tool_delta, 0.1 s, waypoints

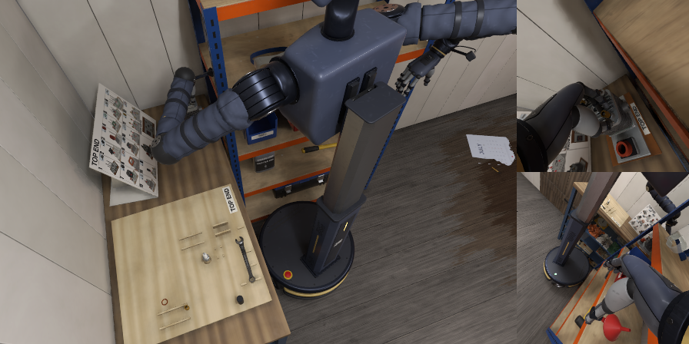R 570 893 964, 0 100 0, -88 0 -47, 96, tips 15 -12 123, 21 106 124, 4 106 125, -13 107 122, -28 104 102. L -311 948 997, 0 100 0, 40 0 -92, 22, tips 15 -29 125, 24 -64 126, 6 -66 125, -10 -40 66, -21 -39 59. Base. Camera 1135, -3 83 55, 100 4 0

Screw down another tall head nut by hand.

R500500500500500499500t500500500i500500500m500500500r500500500 L500500500500500500491t500495500i500506500m500505500r500499499l500500500
